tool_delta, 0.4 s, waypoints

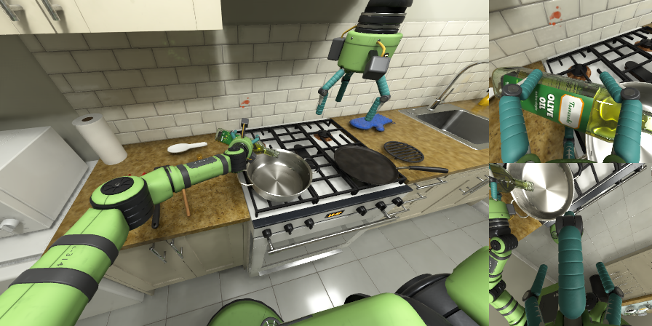R 225 177 360, 0 100 0, 97 0 24, 102. L 3 411 572, 14 35 93, 93 -36 -1, 94. Camera 587, 0 69 72, 100 0 0

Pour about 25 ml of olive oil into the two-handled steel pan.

R499500499500500500500 L501501498500501501491
